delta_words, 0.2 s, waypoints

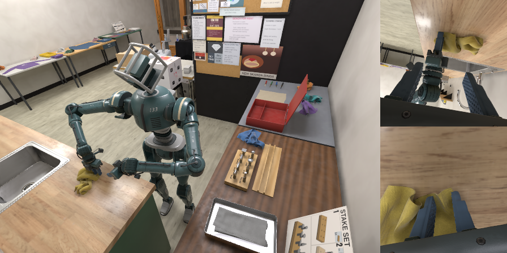R -673 931 769, 0 100 0, 96 0 -29, 25. L -471 768 649, -73 56 39, -47 0 -88, 60. Base. Camera 1005, -4 61 79, 100 7 0

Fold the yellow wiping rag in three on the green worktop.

R right 1 down 2 away 1 tipaway 0 close 2 L right 0
